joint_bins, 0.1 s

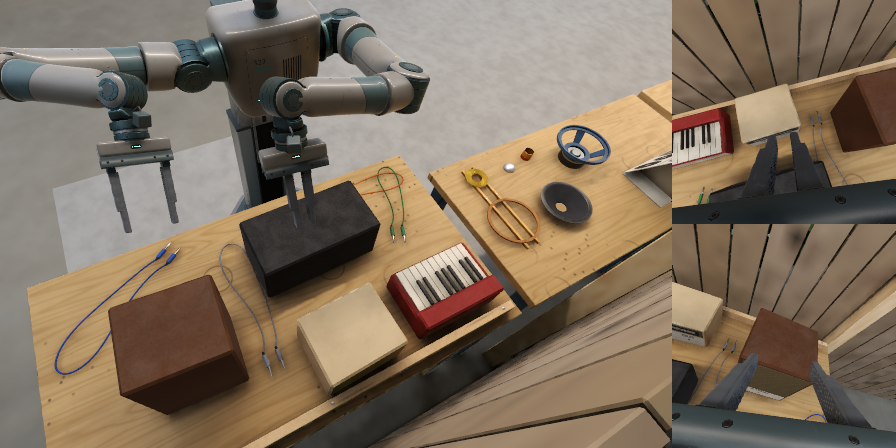R joints -7 105 31 135 -107 75 47, 536 -453 470, 73 -17 -66, 3 -96 27, 78. L joints 104 -4 -74 81 -109 101 75, 654 -161 459, 49 -5 -87, -11 -99 0, 20. Torso joints 818. Base. Camera 1071 -359 1168, -45 30 -84, 46 89 8

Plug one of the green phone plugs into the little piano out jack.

128 130 129 129 128 128 130 155 128 129 128 130 128 128 129 40 128 125 136 128
